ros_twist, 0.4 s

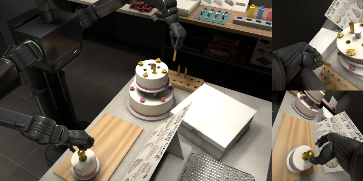R 501 -383 1058, 0 0 -100, 61 79 -1, 44, tips 13 11 104, 20 67 105, 5 68 105, -8 34 56, -18 32 50. L 622 231 1192, 0 0 -100, -89 46 0, 4, tips 13 -29 104, 20 -46 105, 6 -47 105, -8 -35 48, -18 -35 43. Base. Camera 949 -733 1811, -37 64 -67, 88 48 -2

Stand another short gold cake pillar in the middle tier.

right_twist: {linear: {x: 0.000, y: -0.001, z: 0.000}, angular: {x: 0.00, y: 0.00, z: 0.00}}
right_gripper: {position: 0.044}
right_thumb: {thumb_x: 0.000, thumb_y: 0.000, thumb_z: 0.000}
right_index: {index_x: 0.000, index_y: 0.000, index_z: 0.000}
right_middle: {middle_x: 0.000, middle_y: 0.000, middle_z: 0.000}
right_ring: {ring_x: 0.000, ring_y: 0.000, ring_z: 0.000}
right_little: {little_x: 0.000, little_y: 0.000, little_z: 0.000}
left_twist: {linear: {x: -0.096, y: -0.183, z: 0.127}, angular: {x: 0.00, y: -0.01, z: -0.21}}
left_gripper: {position: 0.000}
left_thumb: {thumb_x: 0.000, thumb_y: 0.000, thumb_z: 0.000}
left_index: {index_x: 0.000, index_y: 0.000, index_z: 0.000}
left_middle: {middle_x: 0.000, middle_y: 0.000, middle_z: 0.000}
left_ring: {ring_x: 0.000, ring_y: -0.003, ring_z: -0.002}
left_little: {little_x: 0.000, little_y: 0.000, little_z: 0.000}
cmd_vel: {linear: {x: 0.000, y: 0.000}, angular: {z: 0.000}}
